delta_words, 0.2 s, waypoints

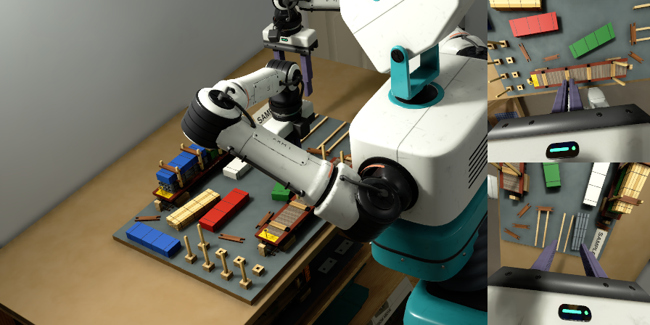R -26 1056 1750, 0 100 0, -84 0 54, 59. L -49 1071 1401, -1 100 0, 62 1 79, 5. Base. Camera 1203, -9 58 81, 99 15 0

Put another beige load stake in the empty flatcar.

R right 0 tipaway 0 L right 42 down 2 away 24 tipaway 0 close 5
